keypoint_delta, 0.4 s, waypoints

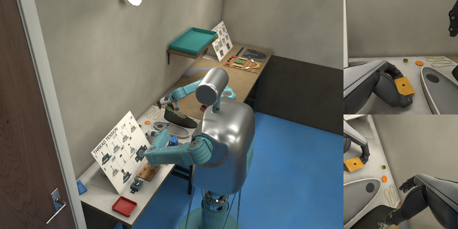R -8 1241 1790, 12 89 43, -96 0 27, 79, tips 15 1 126, 21 94 126, 4 96 125. L -81 1383 1668, 19 73 66, 96 0 -28, 53, tips 14 -13 124, 21 -81 126, 4 -81 125. Base. Camera 1405, 1 59 81, 100 -2 0

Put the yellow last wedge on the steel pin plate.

R477510458505501499496501501t500496499i500503499m500501500 L509370434517507491464523478t501513500i500488500m500488500
